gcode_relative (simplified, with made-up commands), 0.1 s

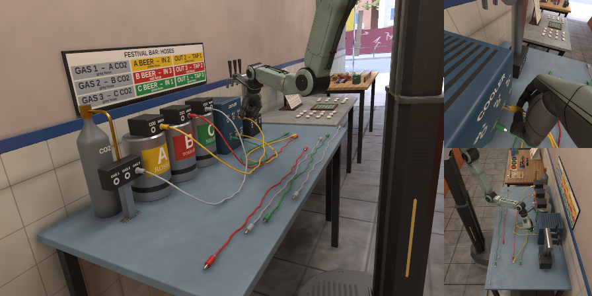R 526 -391 962, 45 23 -87, -19 -92 -34, 2, tips 21 41 128, 24 69 131, 8 55 75, -14 52 67. Base. Camera 130 1064 1309, 32 -90 -31, -95 -31 -9

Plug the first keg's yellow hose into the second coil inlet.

G91 G1 X4.2 Y-1.3 Z-1.0 A0.0 B0.0 C0.0 S0.0
